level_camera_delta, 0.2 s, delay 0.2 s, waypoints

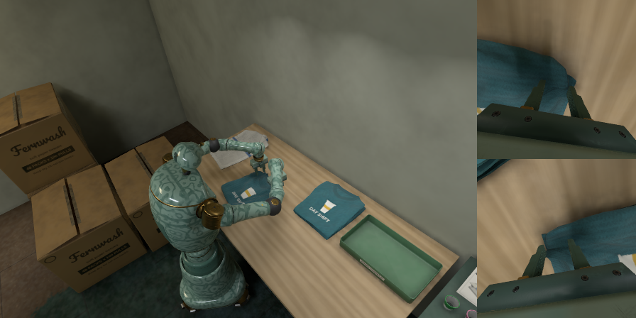R 47 1381 1202, -1 100 0, -89 -1 -45, 44. L -53 1379 1368, -1 100 1, 89 1 45, 44. Base. Camera 1428, -10 67 74, 99 14 0

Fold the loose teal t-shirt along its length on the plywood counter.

R510508505500500500500 L509508504500499500500 B500500500
